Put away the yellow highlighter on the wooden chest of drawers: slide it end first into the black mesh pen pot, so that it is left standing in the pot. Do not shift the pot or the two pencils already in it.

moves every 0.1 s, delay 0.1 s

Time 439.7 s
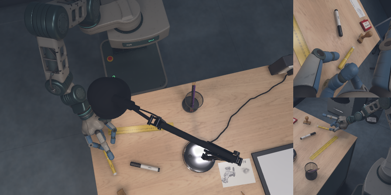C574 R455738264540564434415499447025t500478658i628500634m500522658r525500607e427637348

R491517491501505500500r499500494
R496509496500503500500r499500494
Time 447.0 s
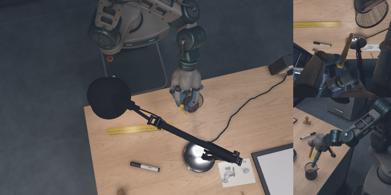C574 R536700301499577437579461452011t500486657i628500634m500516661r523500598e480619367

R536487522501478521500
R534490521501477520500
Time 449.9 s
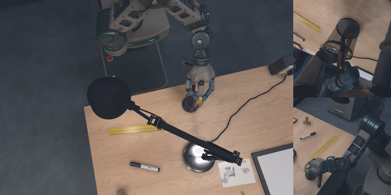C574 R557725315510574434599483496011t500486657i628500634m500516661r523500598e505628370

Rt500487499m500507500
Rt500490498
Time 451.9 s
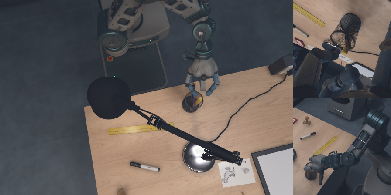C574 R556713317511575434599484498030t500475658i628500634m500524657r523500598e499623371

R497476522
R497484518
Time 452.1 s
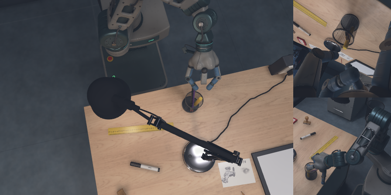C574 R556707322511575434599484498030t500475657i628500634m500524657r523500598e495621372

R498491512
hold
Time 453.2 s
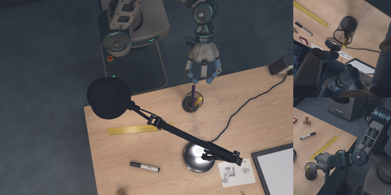C574 R555703326510575434599484497030t500475657i628500634m500524657r523500598e493619374

done
